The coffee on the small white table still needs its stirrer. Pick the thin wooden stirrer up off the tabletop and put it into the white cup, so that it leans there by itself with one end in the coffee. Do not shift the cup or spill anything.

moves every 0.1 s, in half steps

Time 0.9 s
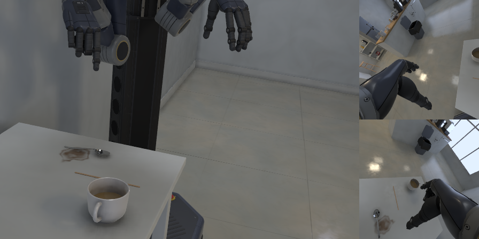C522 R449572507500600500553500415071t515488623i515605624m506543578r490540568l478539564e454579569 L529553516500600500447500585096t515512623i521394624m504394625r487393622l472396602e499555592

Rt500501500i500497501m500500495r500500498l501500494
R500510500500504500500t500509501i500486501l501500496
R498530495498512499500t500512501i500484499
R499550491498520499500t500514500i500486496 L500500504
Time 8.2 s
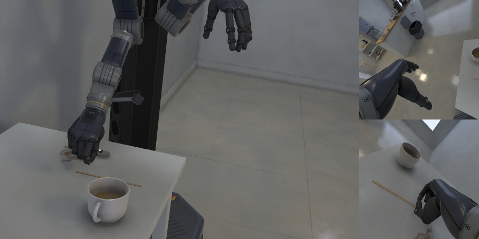C522 R455639498498600493478493403000t517537606i519553607m507544569r490541561l478540556e463571603 L529553517500600500446500584096t515512623i521394624m504394625r487393622l472396602e499555592

R501536503r500501503l500500502
R501528503500498500500m500500502r500500502l500500502
R501522503t500499500i500502500m500500502
R499518502500500500500r500499501
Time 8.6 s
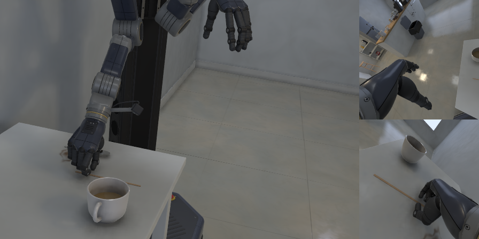C522 R455646498498600493479493403006t517532607i518562608m507544572r490542564l478540558e463572601 L529553517500600500446500584096t515512623i521394624m504394625r487393622l472396602e499555592

R499512502
R501510503m500499501r500499501l501499501
Rr500499501
hold
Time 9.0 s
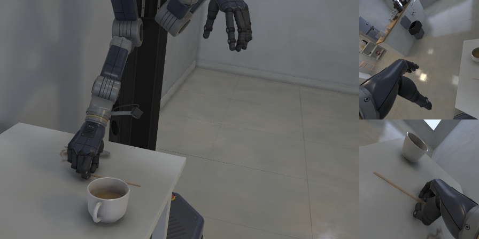C522 R455648498498600493479493403006t517532606i518562608m507543574r490541565l479539559e463572600 L529553517500600500446500584096t515512623i521394624m504394625r487393622l472396602e499555592

Rt501499501
hold
Rt501503501i500496500
Rt501504501i501495500
R499500502i501495500
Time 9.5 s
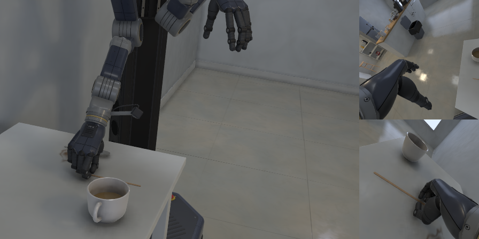C522 R455648498498600493479493403001t517535606i519559608m507543574r490540566l479539559e463572600 L529553517500600500446500584096t515512623i521394624m504394625r487393622l472396602e499555592

Ri500495500
Rt500502500i500495500
Ri501495500
Rt500502500i501496499
